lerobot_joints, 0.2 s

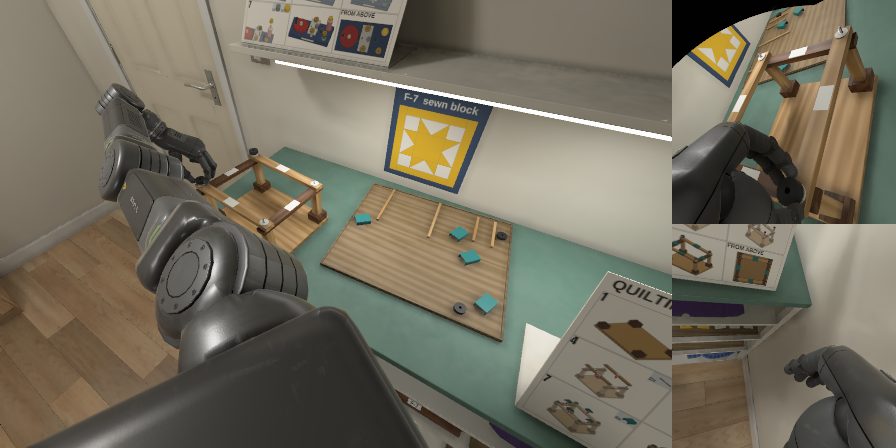R joints 119 101 -112 137 -105 82 -133, 277 -375 204, -25 4 -97, 95 -16 -26, 96, tips 15 -12 123, 21 106 124, 4 106 125, -13 107 122, -28 104 102. L joints -58 69 105 22 79 -109 -107, -18 785 171, 0 -1 -100, -93 37 0, 23, tips 15 -28 124, 24 -65 125, 7 -66 125, -10 -43 56, -22 -42 50. Torso joints 365. Base. Head 62 46. Camera 27 73 618, 33 61 -72, 88 -47 0
{"right_j1.pos": 118.6, "right_j2.pos": 101.0, "right_j3.pos": -112.2, "right_j4.pos": 137.1, "right_j5.pos": -105.3, "right_j6.pos": 82.5, "right_j7.pos": -133.2, "right_grip.pos": 100, "right_thumb_x.pos": 15.0, "right_thumb_y.pos": -12.1, "right_thumb_z.pos": 123.1, "right_index_x.pos": 21.1, "right_index_y.pos": 105.7, "right_index_z.pos": 124.2, "right_middle_x.pos": 4.0, "right_middle_y.pos": 106.3, "right_middle_z.pos": 125.3, "right_ring_x.pos": -12.5, "right_ring_y.pos": 106.7, "right_ring_z.pos": 121.6, "right_little_x.pos": -28.1, "right_little_y.pos": 104.4, "right_little_z.pos": 102.2, "left_j1.pos": -57.8, "left_j2.pos": 68.6, "left_j3.pos": 105.3, "left_j4.pos": 21.8, "left_j5.pos": 79.0, "left_j6.pos": -108.6, "left_j7.pos": -107.2, "left_grip.pos": 24, "left_thumb_x.pos": 14.9, "left_thumb_y.pos": -27.9, "left_thumb_z.pos": 124.2, "left_index_x.pos": 24.2, "left_index_y.pos": -65.3, "left_index_z.pos": 125.3, "left_middle_x.pos": 6.8, "left_middle_y.pos": -66.2, "left_middle_z.pos": 125.4, "left_ring_x.pos": -9.7, "left_ring_y.pos": -42.7, "left_ring_z.pos": 56.0, "left_little_x.pos": -22.0, "left_little_y.pos": -41.9, "left_little_z.pos": 50.4, "t1.pos": 364.6, "forward.pos": 0.0, "left.pos": 0.0, "turn_left.pos": 0.0, "pan.pos": 62.0, "tilt.pos": 45.8}

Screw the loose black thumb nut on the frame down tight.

{"right_j1.pos": 118.6, "right_j2.pos": 101.1, "right_j3.pos": -112.2, "right_j4.pos": 137.1, "right_j5.pos": -105.3, "right_j6.pos": 82.5, "right_j7.pos": -133.3, "right_grip.pos": 100, "right_thumb_x.pos": 14.9, "right_thumb_y.pos": -12.0, "right_thumb_z.pos": 123.1, "right_index_x.pos": 21.1, "right_index_y.pos": 105.6, "right_index_z.pos": 124.3, "right_middle_x.pos": 3.9, "right_middle_y.pos": 106.3, "right_middle_z.pos": 125.3, "right_ring_x.pos": -12.6, "right_ring_y.pos": 106.7, "right_ring_z.pos": 121.6, "right_little_x.pos": -28.2, "right_little_y.pos": 104.3, "right_little_z.pos": 102.2, "left_j1.pos": -52.6, "left_j2.pos": 60.8, "left_j3.pos": 103.5, "left_j4.pos": 38.0, "left_j5.pos": 78.3, "left_j6.pos": -105.2, "left_j7.pos": -90.7, "left_grip.pos": 27, "left_thumb_x.pos": 14.9, "left_thumb_y.pos": -25.9, "left_thumb_z.pos": 124.1, "left_index_x.pos": 24.1, "left_index_y.pos": -66.5, "left_index_z.pos": 125.2, "left_middle_x.pos": 6.8, "left_middle_y.pos": -67.4, "left_middle_z.pos": 125.2, "left_ring_x.pos": -9.9, "left_ring_y.pos": -42.4, "left_ring_z.pos": 56.0, "left_little_x.pos": -21.5, "left_little_y.pos": -41.5, "left_little_z.pos": 50.6, "t1.pos": 364.6, "forward.pos": 0.0, "left.pos": 0.1, "turn_left.pos": 0.0, "pan.pos": 62.0, "tilt.pos": 45.8}
